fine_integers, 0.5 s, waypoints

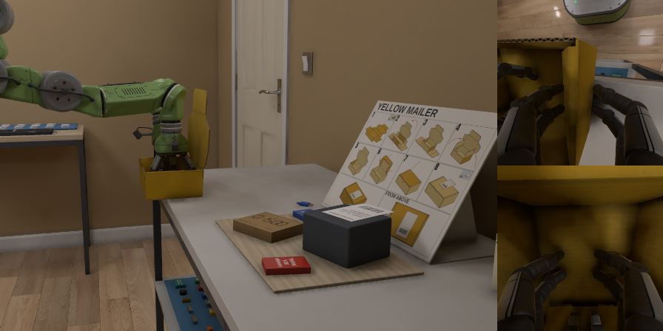R 551 -8 798, 1 0 -100, -100 1 -1, 43, tips 18 -31 147, 18 29 146, -18 28 147, -18 -30 147. L 546 116 809, 0 -34 -94, 1 94 -34, 42, tips 19 26 147, 18 -32 147, -18 -32 147, -18 27 146. Base. Camera 350 -1450 1123, 28 94 -18, 96 -28 0
55054,-754,79787,-22098,22220,-51,4346,1824,-3072,14746,1842,2873,14646,-1842,2759,14660,-1842,-3015,14699,54633,11571,80874,-116,-30912,5463,4181,1860,2601,14653,1842,-3179,14721,-1842,-3217,14673,-1842,2661,14628,0,0,0

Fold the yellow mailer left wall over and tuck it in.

54662,-911,78691,-22144,22314,8,5208,1824,-3019,14739,1842,3777,14791,-1842,3529,14849,-1842,-3402,14793,54697,12181,81142,-119,-30902,5446,3754,1861,2336,14673,1842,-3143,14660,-1842,-3231,14667,-1842,1937,14625,13,6,2
